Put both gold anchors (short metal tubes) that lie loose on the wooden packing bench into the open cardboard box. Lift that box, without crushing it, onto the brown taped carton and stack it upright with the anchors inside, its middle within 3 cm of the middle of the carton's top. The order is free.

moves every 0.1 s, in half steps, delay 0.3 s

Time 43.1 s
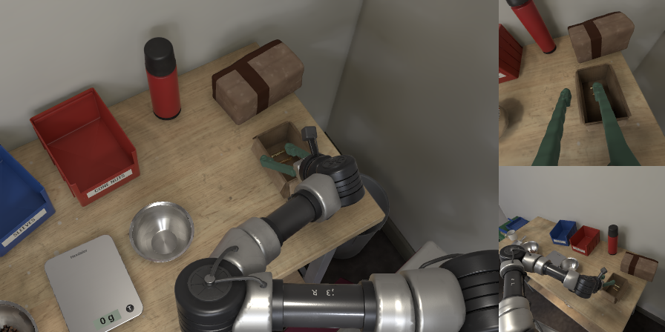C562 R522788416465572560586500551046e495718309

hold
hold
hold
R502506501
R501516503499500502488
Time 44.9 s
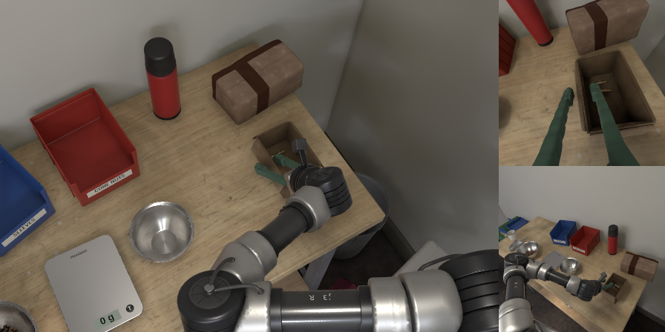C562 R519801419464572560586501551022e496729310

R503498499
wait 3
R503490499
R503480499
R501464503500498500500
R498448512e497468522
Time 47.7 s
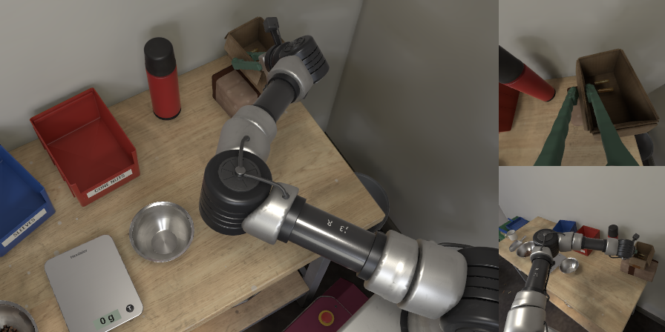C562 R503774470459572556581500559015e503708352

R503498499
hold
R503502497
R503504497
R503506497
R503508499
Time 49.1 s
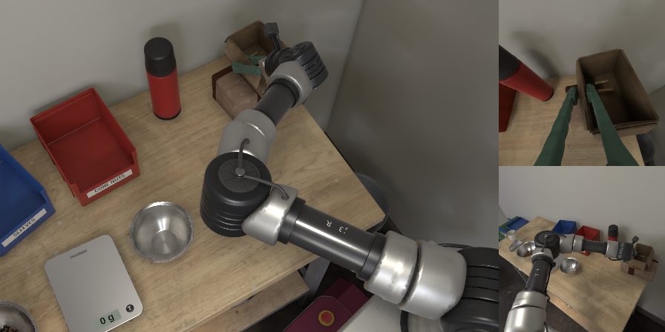C562 R503777471458571556581500559015e503710352

hold
hold
R503498497500500500525
hold
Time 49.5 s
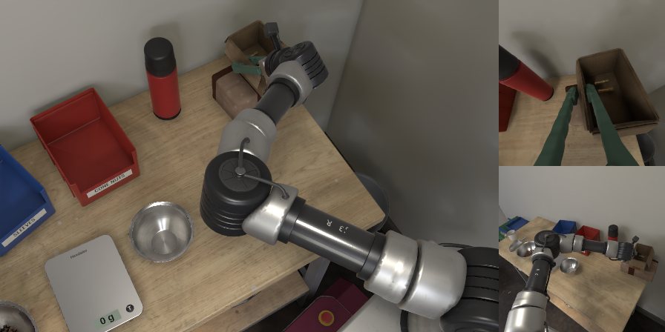C562 R503777470459572556581500559015e503709352

hold
R503498499
hold
hold
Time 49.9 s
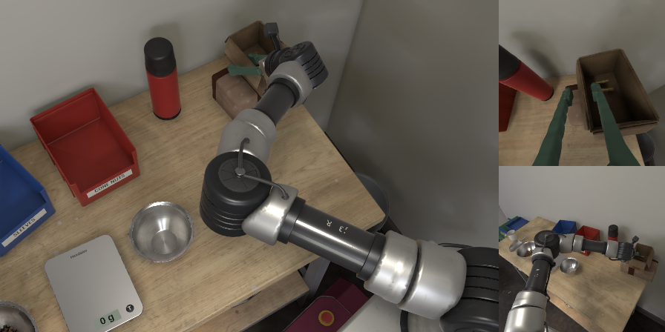C562 R503777470459572556581500559040e503709352

R503494497
R504486495
R507474492
R510454489
R514436484501498503526e503480503
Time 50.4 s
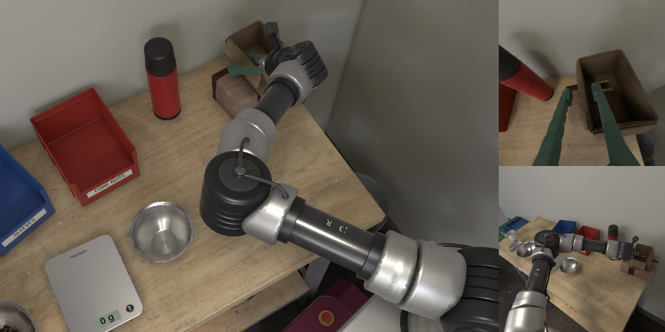C562 R503776470459572556581500559040e503708352

R522424474509498505500e499480491
R526422467514500509500e496480482
R528434463517500512500e494486479
R526452469515500512500e496502488
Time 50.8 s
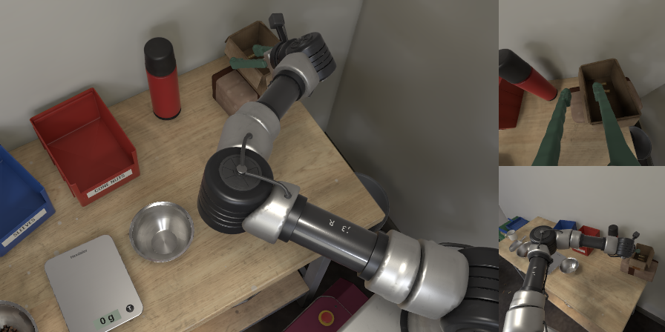C562 R506766468457570557580500560057e502702350

R518470479512500508500
R510484489506500506500
R506494494
hold
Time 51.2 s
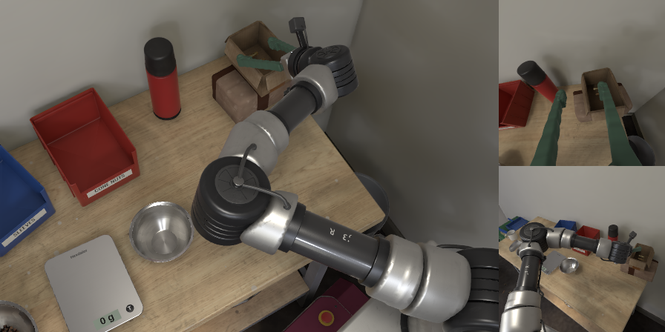C562 R511752460452559565580500560066e501697342

hold
hold
hold
hold
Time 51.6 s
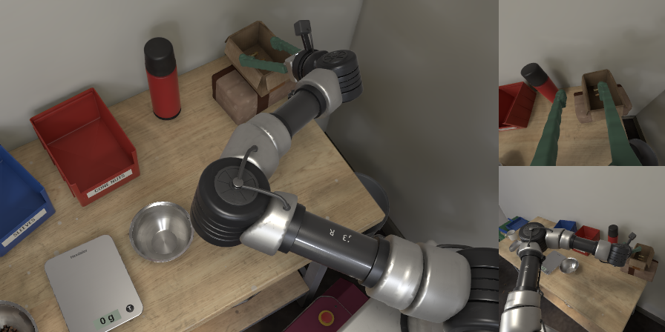C562 R511752460451558566580501560066e501697342

hold
hold
hold
hold
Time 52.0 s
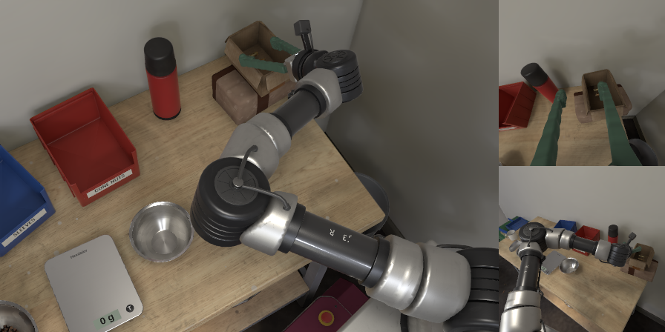C562 R511752460451558565580501560066e501696342

hold
hold
hold
hold
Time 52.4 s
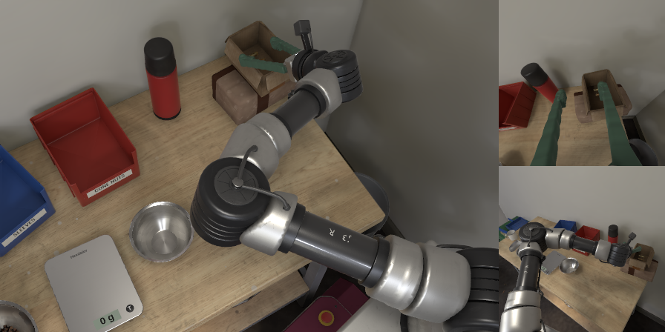C562 R511752460451558565580501560066e501696342

done
